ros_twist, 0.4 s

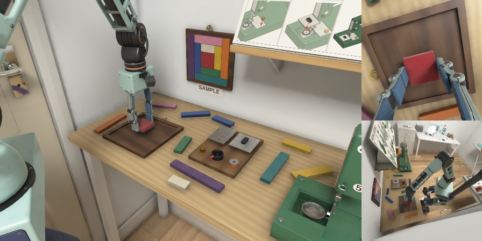R 388 310 812, 0 1 -100, -89 -46 -1, 55. Base. Camera 202 -432 1248, 35 79 -51, 91 -42 -3

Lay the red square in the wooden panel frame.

twist: {linear: {x: -0.003, y: -0.001, z: -0.032}, angular: {x: -0.01, y: 0.00, z: 0.00}}
gripper: {position: 0.049}
cmd_vel: {linear: {x: 0.000, y: 0.000}, angular: {z: 0.000}}
